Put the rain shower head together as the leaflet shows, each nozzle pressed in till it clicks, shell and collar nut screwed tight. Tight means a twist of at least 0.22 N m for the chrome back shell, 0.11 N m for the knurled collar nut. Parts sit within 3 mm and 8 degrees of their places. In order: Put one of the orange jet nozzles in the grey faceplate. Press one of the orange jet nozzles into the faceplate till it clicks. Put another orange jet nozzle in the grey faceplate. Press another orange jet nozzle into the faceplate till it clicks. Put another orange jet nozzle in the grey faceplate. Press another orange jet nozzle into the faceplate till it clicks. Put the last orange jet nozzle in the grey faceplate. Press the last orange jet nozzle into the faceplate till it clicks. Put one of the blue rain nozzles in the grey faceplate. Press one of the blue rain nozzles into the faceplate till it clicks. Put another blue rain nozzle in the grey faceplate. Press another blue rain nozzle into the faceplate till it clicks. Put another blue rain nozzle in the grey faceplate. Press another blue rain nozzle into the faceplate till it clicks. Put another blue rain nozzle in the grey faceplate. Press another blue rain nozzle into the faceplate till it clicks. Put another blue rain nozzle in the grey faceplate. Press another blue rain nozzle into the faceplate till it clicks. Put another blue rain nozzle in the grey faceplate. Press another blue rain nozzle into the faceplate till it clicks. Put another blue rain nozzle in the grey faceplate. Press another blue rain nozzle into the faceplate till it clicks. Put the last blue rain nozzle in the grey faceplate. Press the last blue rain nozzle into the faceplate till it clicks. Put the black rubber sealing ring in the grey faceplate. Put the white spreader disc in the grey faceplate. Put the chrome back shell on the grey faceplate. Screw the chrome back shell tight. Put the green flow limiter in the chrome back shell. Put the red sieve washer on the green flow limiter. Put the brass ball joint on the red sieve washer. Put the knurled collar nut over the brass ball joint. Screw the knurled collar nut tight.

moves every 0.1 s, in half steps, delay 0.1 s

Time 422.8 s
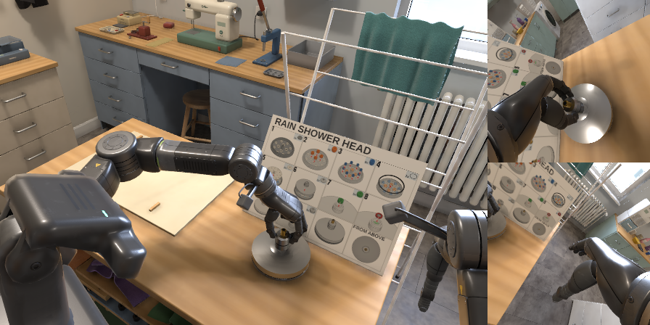C535 R586623339500600500555500584096t515488623i521606624m504606625r487607622l472604602e566623257 L534666401501600501407500537032t516477624i523430625m506431625r490457556l478458551e436628422

L498502501500602500500t499485496
L496502501500608500500
L496502499500596500500
L496502499500572500500
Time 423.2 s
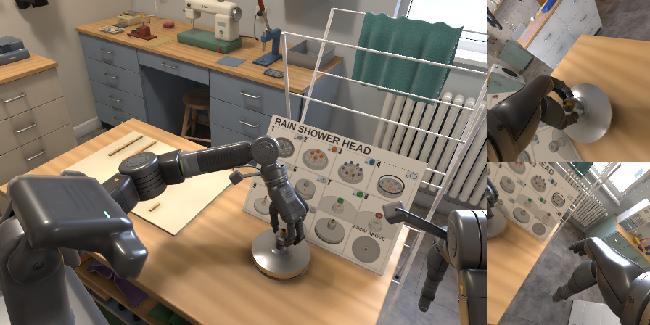C535 R586623339500600500555500584096t515488623i521606624m504606625r487607622l472604602e566623257 L534666401501600500454501589032t515477624i523430625m506431625r490457556l478458551e451635415

L496502499500540500500
L496500499500518502500
hold
hold
